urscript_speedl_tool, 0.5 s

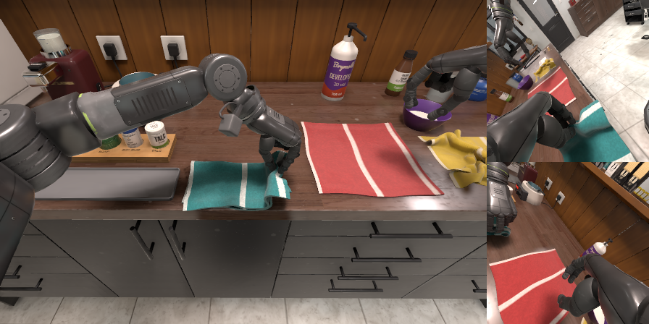R 354 241 402, -5 100 8, -49 -10 86, 29, tips 15 25 124, 24 69 125, 6 69 125, -10 40 66, -21 39 59. L 75 354 350, 4 100 0, -100 4 2, 1, tips 13 -35 124, 22 -51 125, 3 -51 125, -10 -43 56, -22 -42 51. Base. Head 0 39. Camera 1333, 0 70 72, 100 0 0

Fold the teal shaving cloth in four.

speedl(in_tool([0.000, 0.000, 0.000, 0.00, 0.00, 0.00]), a=5) # right
rq_move(177) # right
set_thumb([0.000, 0.000, 0.000]) # right
set_index([0.000, 0.000, 0.000]) # right
set_middle([0.000, 0.000, 0.000]) # right
set_ring([0.000, 0.000, 0.000]) # right
set_little([0.000, 0.000, 0.000]) # right
speedl(in_tool([0.001, 0.010, -0.012, 0.02, 0.01, 0.00]), a=5) # left
rq_move(255) # left
set_thumb([0.000, 0.000, 0.000]) # left
set_index([0.000, 0.000, 0.000]) # left
set_middle([0.000, 0.000, 0.000]) # left
set_ring([0.000, 0.000, 0.000]) # left
set_little([0.000, 0.000, 0.000]) # left
set_base([0.000, 0.000, 0.000])
set_head([0.00, 0.00])
